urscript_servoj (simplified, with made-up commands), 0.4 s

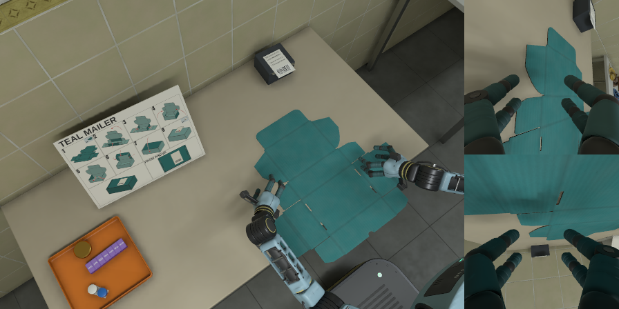R joints 14 38 -35 130 8 -76 -39, 505 -154 77, 76 9 -64, -4 100 9, 58, tips 19 -37 132, 19 37 131, -19 37 131, -19 -37 131. L joints 27 14 3 86 52 -78 107, 625 198 82, 54 -60 -59, 3 -69 72, 58, tips 19 37 131, 19 -37 131, -19 -38 131, -19 37 131. Torso joints 628. Base. Camera 344 538 1331, 33 -23 -92, -58 -81 -1
right: servoj([0.2396, 0.6703, -0.6059, 2.2717, 0.1336, -1.3209, -0.6813])
right: rq_move(123)
right: set_thumb([0.019, -0.037, 0.132])
right: set_index([0.019, 0.037, 0.131])
right: set_middle([-0.019, 0.037, 0.131])
right: set_ring([-0.019, -0.037, 0.131])
left: servoj([0.4755, 0.2386, 0.0576, 1.5071, 0.9136, -1.3667, 1.8609])
left: rq_move(122)
left: set_thumb([0.019, 0.037, 0.131])
left: set_index([0.019, -0.037, 0.131])
left: set_middle([-0.019, -0.038, 0.131])
left: set_ring([-0.019, 0.037, 0.131])
set_torso([0.628])
set_base([0.000, 0.000, 0.0000])

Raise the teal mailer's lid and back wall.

right: servoj([0.2616, 0.3631, -1.0023, 2.3097, -0.3296, -1.6662, -0.5865])
right: rq_move(124)
right: set_index([0.019, 0.038, 0.131])
right: set_middle([-0.019, 0.038, 0.131])
right: set_ring([-0.019, -0.038, 0.131])
left: servoj([0.5831, 0.1516, 0.2194, 1.0851, 1.1739, -1.2617, 1.6658])
left: set_middle([-0.019, -0.037, 0.131])
set_base([0.000, 0.000, -0.0001])
